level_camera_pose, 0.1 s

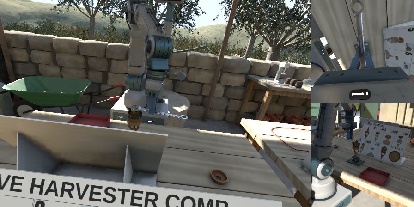R 17 259 548, -1 100 -1, -21 -1 -98, 18. Base. Camera 442, 4 39 92, 99 -10 0
R504565387499600499479499402018 B500500500

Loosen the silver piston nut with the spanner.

R504564388500600499485499401000
